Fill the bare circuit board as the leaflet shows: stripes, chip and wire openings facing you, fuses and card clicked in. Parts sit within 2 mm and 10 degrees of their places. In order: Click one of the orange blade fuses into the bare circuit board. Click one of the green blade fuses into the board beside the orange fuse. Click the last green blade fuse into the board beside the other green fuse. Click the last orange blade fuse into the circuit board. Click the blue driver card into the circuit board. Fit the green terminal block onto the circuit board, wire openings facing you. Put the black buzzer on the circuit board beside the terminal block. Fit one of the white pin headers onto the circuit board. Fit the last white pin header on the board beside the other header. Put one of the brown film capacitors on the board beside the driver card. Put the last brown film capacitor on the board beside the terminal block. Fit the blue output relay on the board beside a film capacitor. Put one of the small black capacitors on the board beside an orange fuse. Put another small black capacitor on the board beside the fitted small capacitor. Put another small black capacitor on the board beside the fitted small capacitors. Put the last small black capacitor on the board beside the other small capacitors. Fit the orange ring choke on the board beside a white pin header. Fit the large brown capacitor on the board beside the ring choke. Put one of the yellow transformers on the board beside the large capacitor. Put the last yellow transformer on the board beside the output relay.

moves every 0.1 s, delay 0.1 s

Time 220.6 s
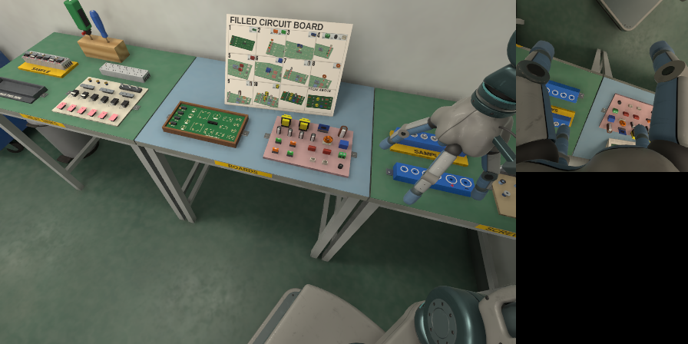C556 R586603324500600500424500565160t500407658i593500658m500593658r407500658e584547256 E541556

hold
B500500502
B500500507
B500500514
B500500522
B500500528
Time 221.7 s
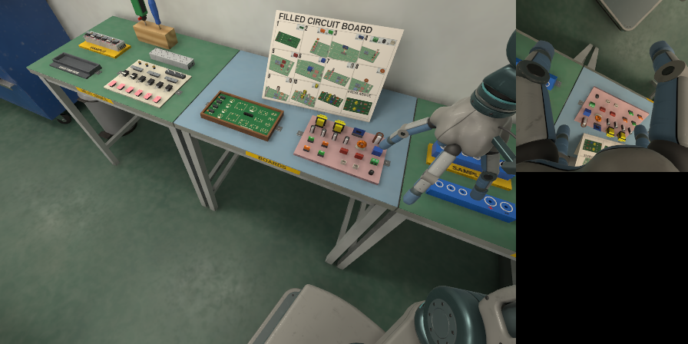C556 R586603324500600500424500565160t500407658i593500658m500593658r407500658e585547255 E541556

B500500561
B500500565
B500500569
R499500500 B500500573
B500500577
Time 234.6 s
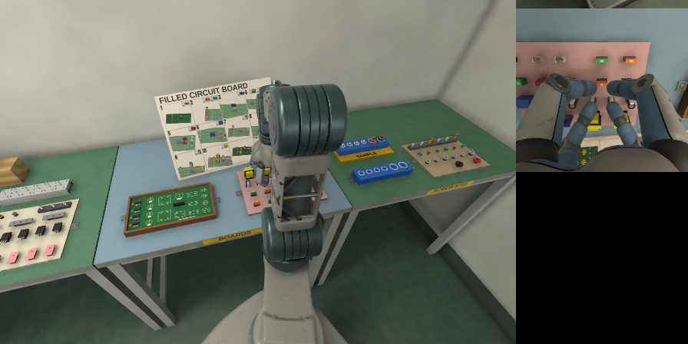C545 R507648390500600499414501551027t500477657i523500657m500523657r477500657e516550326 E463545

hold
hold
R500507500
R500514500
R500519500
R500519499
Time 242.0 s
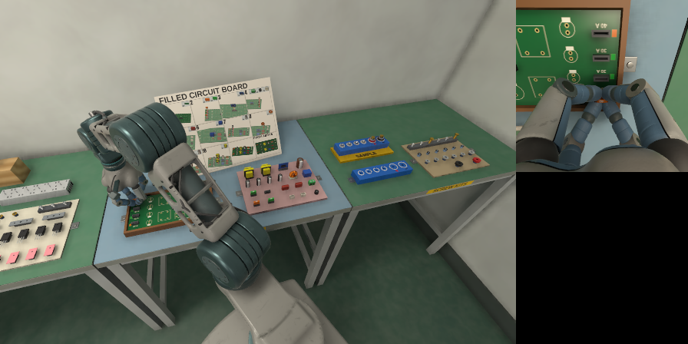C545 R398660378499600501414499551005t500487655i512500656m500512656r489500656e452567338 E463545

R500500500t500513493i479500487m500479487r521500487
Rt500504498i492500496m500492496r508500496
Rt500499500i501500500m500501500r499500500
Rt500497500i503500500m500503500r497500500
Rt500496499i504500499m500504499r496500499
Rt500493501i507500500m500508500r492500500
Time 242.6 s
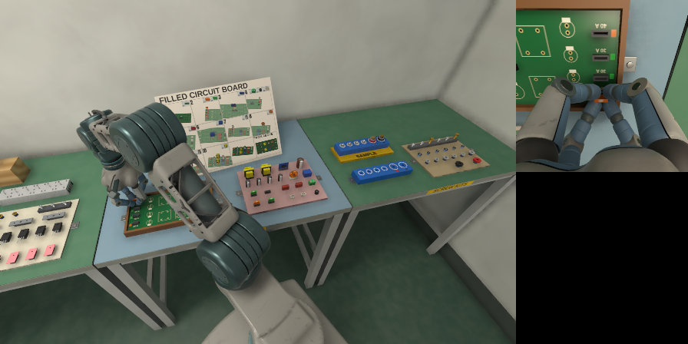C545 R399660378500600500414500551012t500484656i515500656m500515656r486500656e452567338 E463545

Rt500492502i508500501m500508501r490500501
Rt500495502i505500502r493500502
R500499500r497500501
R500494500
R501488500i501500500
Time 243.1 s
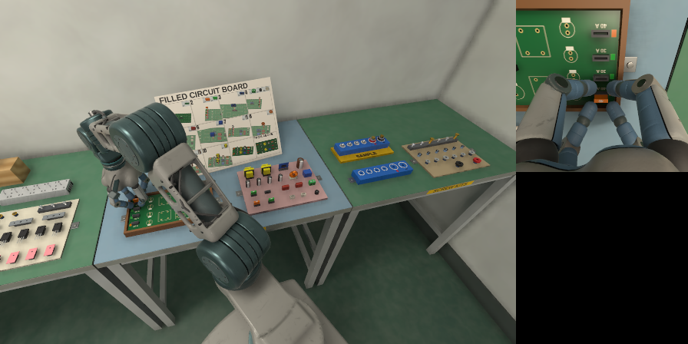C545 R399660378500600500414500551027t500477657i522500657m500523657r477500657e452567338 E463545

R507481501
R515477502
R530479503
R544485504
R552491505
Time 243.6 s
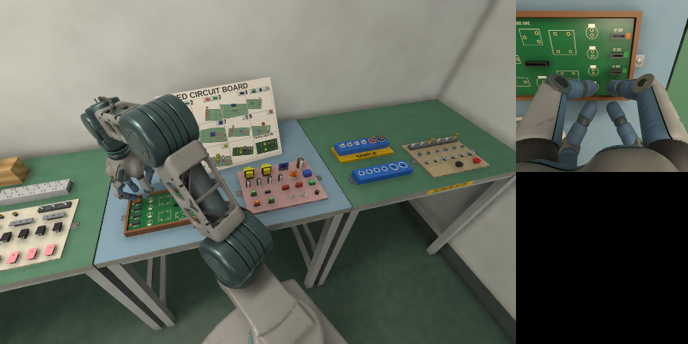C545 R408650379500600500414500551027t500477657i523500657m500523657r477500657e459562336 E463545

R555495505
R556498505
R557499506
R557500506
R557500506
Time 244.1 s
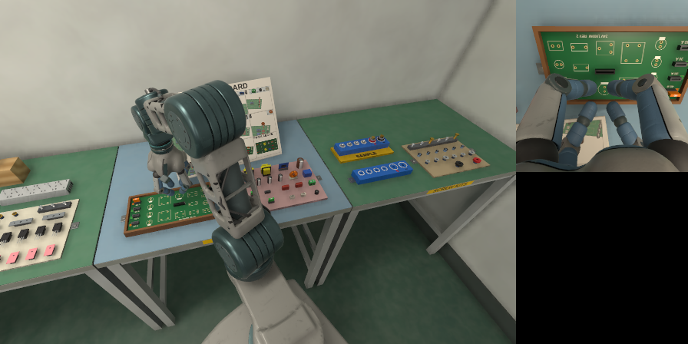C545 R437648382499600500414499551027t500477657i523500657m500523657r477500657e479554332 E463545

R557500505
R557500505
R556500505
R556500505
R555500505
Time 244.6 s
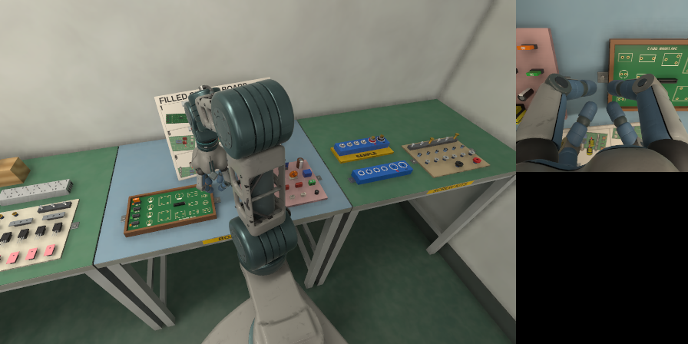C545 R468648384499600500414499551027t500477657i523500657m500523657r477500657e497551328 E463545

R553500505
R546500505
R538500504
R527500502
R518500502
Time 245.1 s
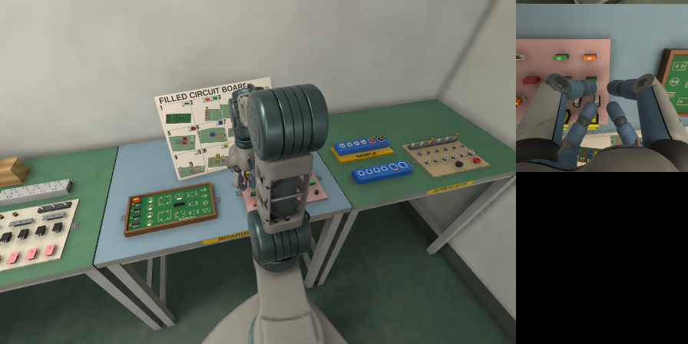C545 R492648387499600500414499551027t500477657i523500657m500523657r477500657e509550325 E463545

R509500501
hold
R501500500
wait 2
R499507500
R499514500
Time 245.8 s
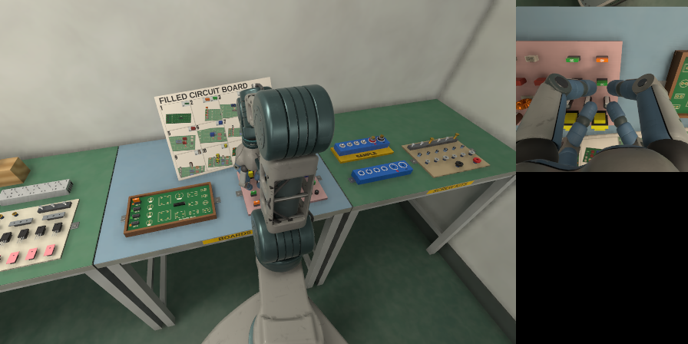C545 R496648387500600500414500551027t500477657i523500657m500523657r477500657e511550325 E463545

R500518500
R500518500
R500517500
R500514500
R500510500
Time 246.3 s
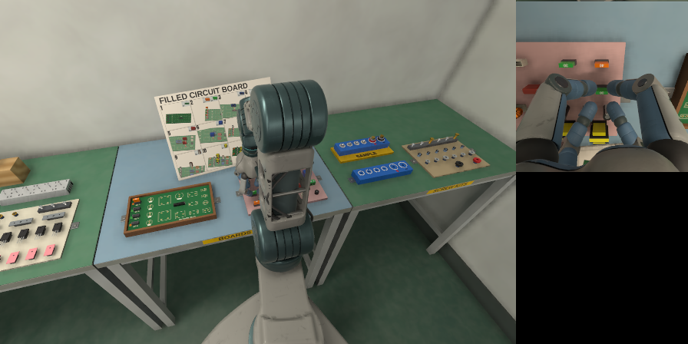C545 R495657387500600500414500551027t500477657i523500657m500523657r477500657e509551330 E463545

R500507500
R500504500
R500502500
hold
hold
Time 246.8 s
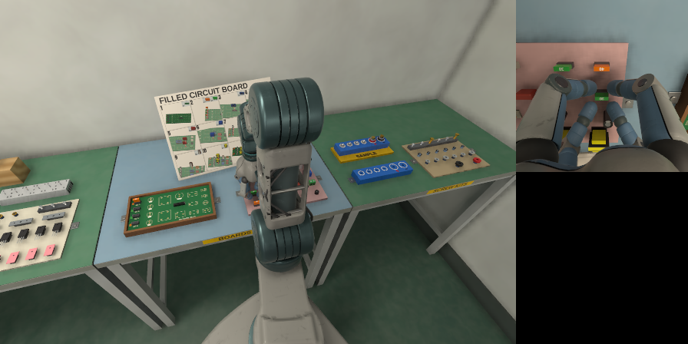C545 R495660387500600500414500551027t500477657i523500657m500523657r477500657e509551332 E463545

Rt500504500i495500500m500496500r505500500
hold
Rt500505500
Rt500505500i495500500m500496500r505500500
Rt500505500i495500500m500496500r505500500
Rt500505500i495500500r505500500
